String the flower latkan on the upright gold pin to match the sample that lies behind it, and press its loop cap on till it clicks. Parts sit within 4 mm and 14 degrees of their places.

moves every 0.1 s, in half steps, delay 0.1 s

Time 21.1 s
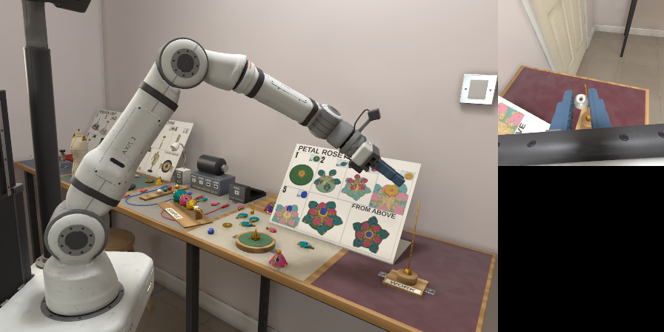C513 R594558455579555475470500405019e465495439

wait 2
R500500500
R512502495
R535506485
R551510476
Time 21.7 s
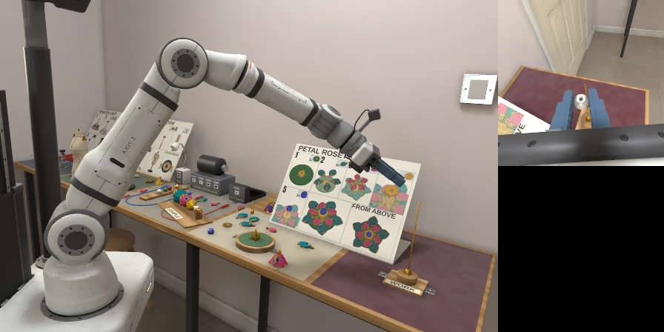C513 R595558455579555475470500405019e466496439

R551516476
R539516481
R522516489
R509514495
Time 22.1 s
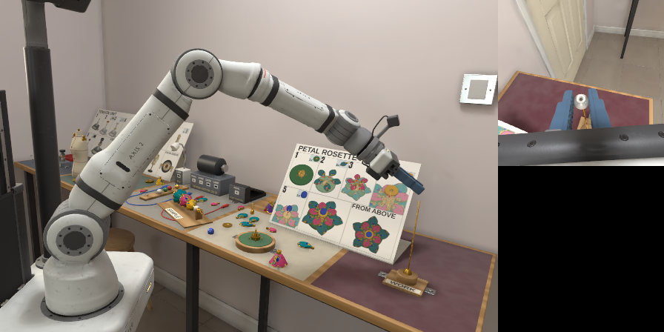C513 R604561450579556475470500405019e473501439

R502512499
R500514500
R500516500
R500522500
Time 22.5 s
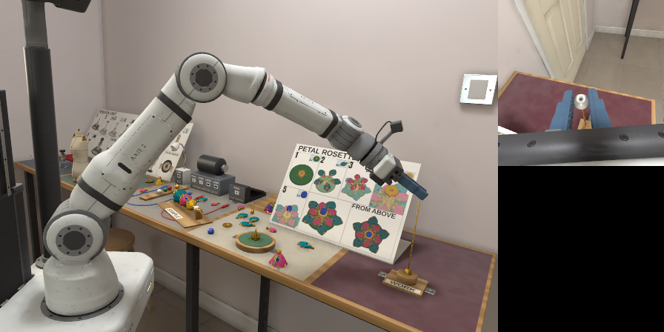C513 R606564450579555475470500405019e475502439

R500526500
R500540500
R500562500
R500582500
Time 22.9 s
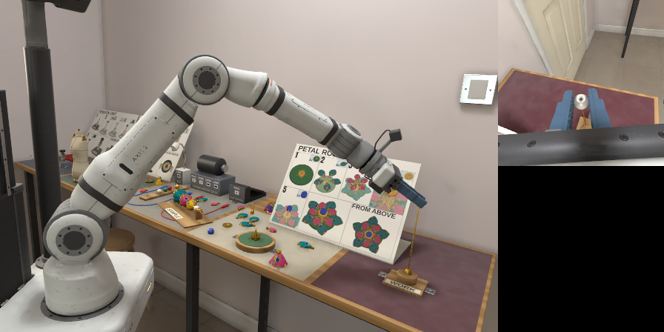C513 R606570450579555475470500405019e477503439

R500594500
R497598500
R497600500
R497596500
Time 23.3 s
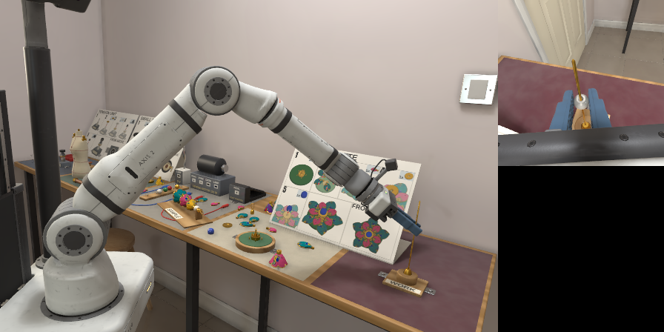C513 R606588450580555475470500405019e483509441

R500588500498500501500
R500570500
R500546500
R499524498500500500515
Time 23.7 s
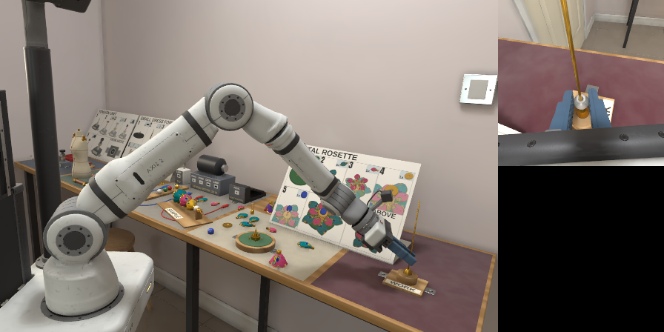C513 R606607450579555475470500405019e489517443

hold
hold
hold
hold
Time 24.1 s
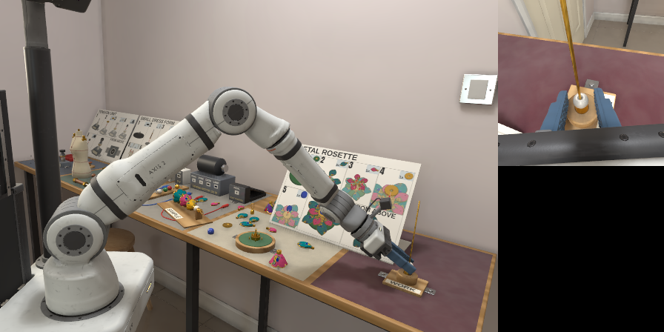C513 R606610450579555475470500405034e491518444

hold
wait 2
R481492506500500500492
R462486515
R441476533500496500500
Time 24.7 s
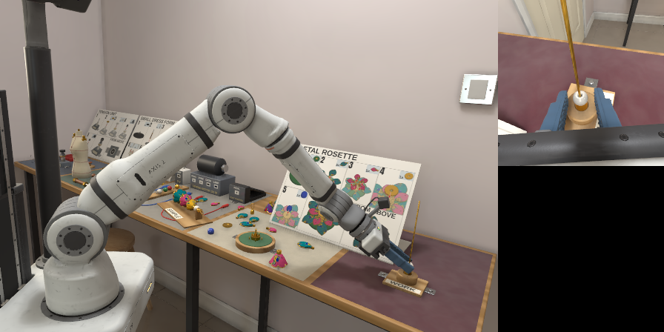C513 R603609450579555475470500405034e490517444

R430474551501492502500
R427472572500488500500
R431474585500484500500
R433476594500482500500
